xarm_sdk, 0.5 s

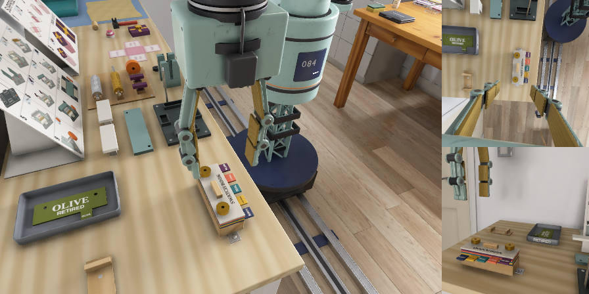R 617 -559 213, 0 0 -100, 8 100 0, 90. Camera 933 -697 552, -68 28 -68, 38 93 1
arm.set_servo_cartesian([617.3, -558.8, 213.2, 179.9, -0.2, 175.2])
arm.set_gripper_position(433)

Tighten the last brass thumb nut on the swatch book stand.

finish()
